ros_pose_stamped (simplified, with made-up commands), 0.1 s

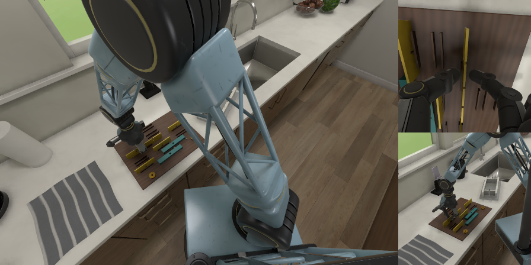R 430 445 973, 4 3 -100, 81 58 5, 13, tips 0 -19 175, 30 125 157, 0 17 178, -30 124 158. Camera 11 196 1678, 55 -6 -83, -11 -99 0
pose: {position: {x: 0.4302, y: 0.4450, z: 0.9733}, orientation: {x: 0.459, y: 0.888, z: 0.025, w: 0.010}}
gripper: {position: 0.0134}
thumb: {thumb_x: 0.0000, thumb_y: -0.0192, thumb_z: 0.1753}
index: {index_x: 0.0303, index_y: 0.1249, index_z: 0.1567}
middle: {middle_x: 0.0000, middle_y: 0.0174, middle_z: 0.1779}
ring: {ring_x: -0.0303, ring_y: 0.1235, ring_z: 0.1581}

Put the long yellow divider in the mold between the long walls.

pose: {position: {x: 0.4302, y: 0.4452, z: 0.9679}, orientation: {x: 0.459, y: 0.888, z: 0.025, w: 0.010}}
gripper: {position: 0.0136}
thumb: {thumb_x: 0.0000, thumb_y: -0.0191, thumb_z: 0.1750}
index: {index_x: 0.0303, index_y: 0.1239, index_z: 0.1572}
middle: {middle_x: 0.0000, middle_y: 0.0173, middle_z: 0.1775}
ring: {ring_x: -0.0303, ring_y: 0.1254, ring_z: 0.1566}
